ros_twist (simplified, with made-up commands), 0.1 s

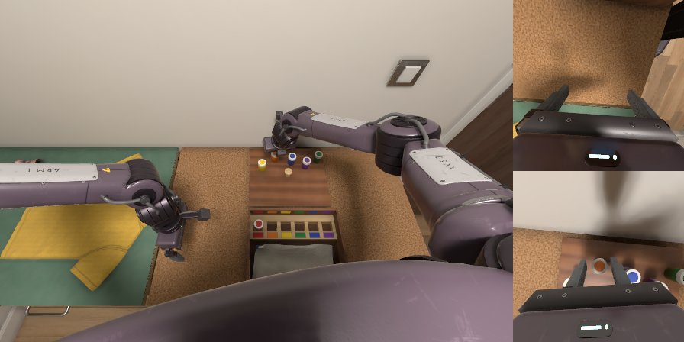R 659 -218 74, 42 -2 -91, -5 -100 0, 44. L 371 140 137, 0 0 -100, -97 23 0, 110. Base. Camera 125 -16 799, 53 -13 -84, -23 -97 0

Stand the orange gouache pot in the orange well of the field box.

right_twist: {linear: {x: 0.001, y: -0.005, z: -0.054}, angular: {x: 0.04, y: 0.00, z: 0.00}}
right_gripper: {position: 0.044}
left_twist: {linear: {x: 0.000, y: 0.000, z: 0.000}, angular: {x: 0.00, y: 0.00, z: 0.00}}
left_gripper: {position: 0.110}
cmd_vel: {linear: {x: 0.000, y: 0.000}, angular: {z: 0.00}}
